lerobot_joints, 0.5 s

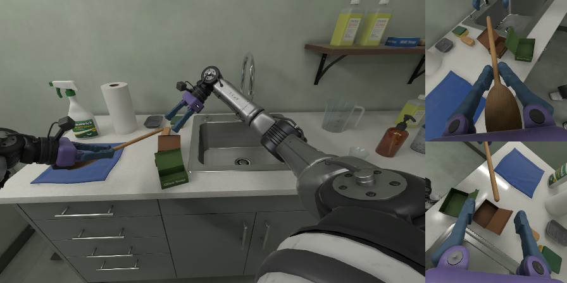R joints 59 50 -27 64 -80 90 -65, 609 -401 1074, 31 70 -64, 93 -36 6, 78. L joints 71 -13 -39 36 -95 69 -62, 626 -172 1053, 0 -87 -49, -100 0 0, 9. Torso joints 260. Camera 101 -65 1370, 57 -62 -54, -73 -68 0
{"right_j1.pos": 58.7, "right_j2.pos": 50.4, "right_j3.pos": -27.2, "right_j4.pos": 64.4, "right_j5.pos": -80.2, "right_j6.pos": 90.2, "right_j7.pos": -65.4, "right_grip.pos": 78, "left_j1.pos": 70.8, "left_j2.pos": -12.7, "left_j3.pos": -38.8, "left_j4.pos": 36.2, "left_j5.pos": -95.2, "left_j6.pos": 68.5, "left_j7.pos": -61.6, "left_grip.pos": 9, "t1.pos": 260.1}

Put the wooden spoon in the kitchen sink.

{"right_j1.pos": 73.1, "right_j2.pos": 36.9, "right_j3.pos": -40.4, "right_j4.pos": 59.6, "right_j5.pos": -89.9, "right_j6.pos": 100.2, "right_j7.pos": -65.0, "right_grip.pos": 42, "left_j1.pos": 70.8, "left_j2.pos": -12.7, "left_j3.pos": -38.8, "left_j4.pos": 36.3, "left_j5.pos": -95.2, "left_j6.pos": 68.5, "left_j7.pos": -61.5, "left_grip.pos": 0, "t1.pos": 260.1}
